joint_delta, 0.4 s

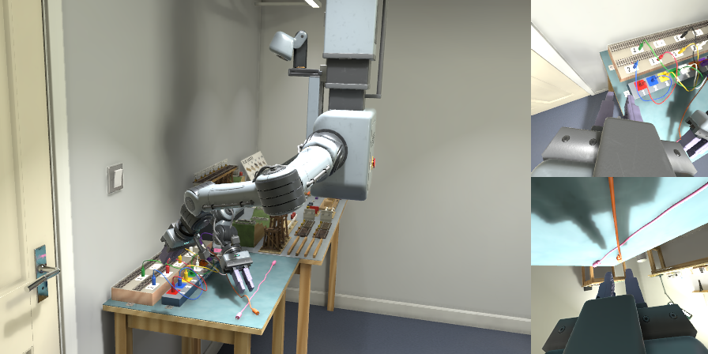R joints 54 3 -90 75 -59 15 -160, 270 179 62, -55 56 -61, -72 -70 0, 22. L joints 20 85 -38 123 -36 -13 84, 468 339 197, 56 -31 -77, -49 -87 0, 22. Torso joints 639. Base. Camera -160 1652 735, 24 -95 -20, -97 -25 3

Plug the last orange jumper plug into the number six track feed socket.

R497496499498503496502500 B500500500
